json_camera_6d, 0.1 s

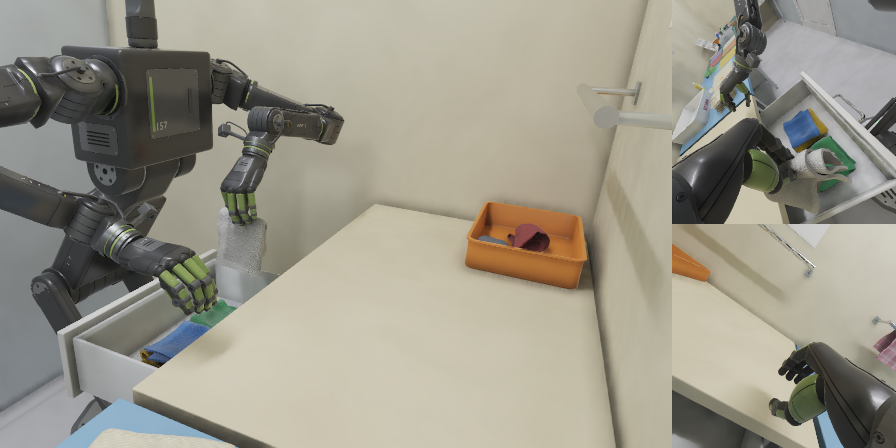R -226 130 787, 44 88 17, 82 -31 -48, 36, tips 15 21 124, 21 72 126, 4 72 125, -12 72 121, -28 75 109. L -216 -14 1069, -2 92 40, 40 -36 84, 5, tips 14 -30 125, 22 -50 126, 4 -51 127, -13 -47 122, -28 -49 110. Base. Camera 1293, 5 -94 -34
{"right": {"position": [-0.226, 0.130, 0.787], "rotation": [0.366, -0.353, 0.861, 0.821, -0.314, -0.478], "gripper": 0.036, "thumb": [0.015, 0.021, 0.124], "index": [0.021, 0.072, 0.126], "middle": [0.004, 0.072, 0.125], "ring": [-0.012, 0.072, 0.121], "little": [-0.028, 0.075, 0.109]}, "left": {"position": [-0.216, -0.014, 1.069], "rotation": [-0.915, -0.179, 0.361, 0.402, -0.359, 0.842], "gripper": 0.005, "thumb": [0.014, -0.030, 0.125], "index": [0.022, -0.050, 0.126], "middle": [0.004, -0.051, 0.127], "ring": [-0.013, -0.047, 0.122], "little": [-0.028, -0.049, 0.110]}, "base": [0.000, 0.000, 0.000]}

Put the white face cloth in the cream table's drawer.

{"right": {"position": [-0.226, 0.130, 0.787], "rotation": [0.366, -0.353, 0.861, 0.820, -0.314, -0.478], "gripper": 0.036, "thumb": [0.015, 0.021, 0.124], "index": [0.021, 0.073, 0.126], "middle": [0.004, 0.073, 0.125], "ring": [-0.012, 0.072, 0.121], "little": [-0.028, 0.075, 0.109]}, "left": {"position": [-0.227, 0.006, 1.076], "rotation": [-0.915, -0.180, 0.361, 0.403, -0.367, 0.839], "gripper": 0.000, "thumb": [0.017, -0.054, 0.118], "index": [0.020, -0.038, 0.121], "middle": [0.005, -0.043, 0.123], "ring": [-0.013, -0.048, 0.122], "little": [-0.028, -0.049, 0.110]}, "base": [0.000, 0.000, 0.000]}
